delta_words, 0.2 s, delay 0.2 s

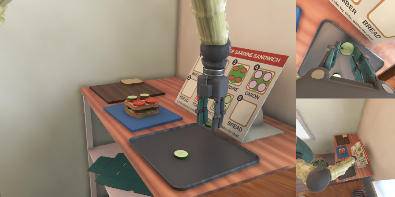R 195 331 768, 0 100 0, 73 0 -68, 39. Base. Camera 394, 0 32 95, 100 0 0

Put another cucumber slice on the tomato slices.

R left 56 up 35 away 59 ccw 8 close 1
